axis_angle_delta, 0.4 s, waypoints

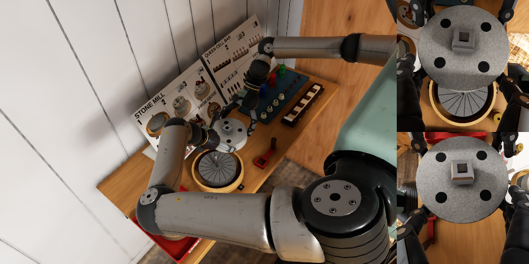R 561 -146 168, 5 59 -80, 100 -2 5, 107, tips 0 -61 144, 23 78 145, 0 64 145, -23 78 145. L 563 -42 168, 3 -60 -80, -100 0 -4, 109, tips 0 62 144, 23 -81 144, 0 -64 145, -23 -78 145. Base. Camera 72 479 1038, 50 -44 -74, -75 -65 -13

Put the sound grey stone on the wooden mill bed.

right position: -0.2 10.1 0.6; rotation: 0.92 -0.37 0.12 1.4; gripper: 9.3; thumb: 0.0 3.2 -0.1; index: 0.0 0.0 0.0; middle: 0.0 -4.8 -0.2; ring: 0.0 0.0 0.0
left position: -0.4 7.4 0.6; rotation: -0.91 -0.24 -0.33 1.4; gripper: 9.4; thumb: 0.0 -2.0 0.1; index: 0.0 0.0 0.0; middle: 0.0 3.0 0.2; ring: 0.0 0.0 0.0
base: 0.0 0.0 0.0
